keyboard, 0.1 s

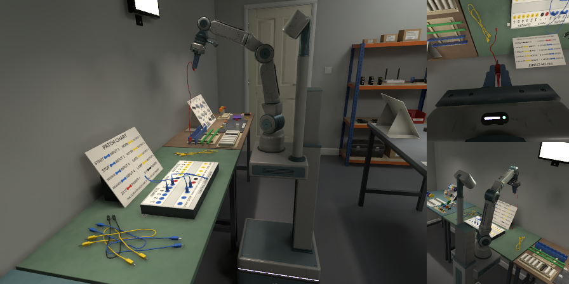R -107 58 1500, -31 95 7, -23 -1 -97, 11. Base. Camera 639, -1 32 95, 100 5 0

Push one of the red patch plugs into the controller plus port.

> d1 f5 w5 l1 x11
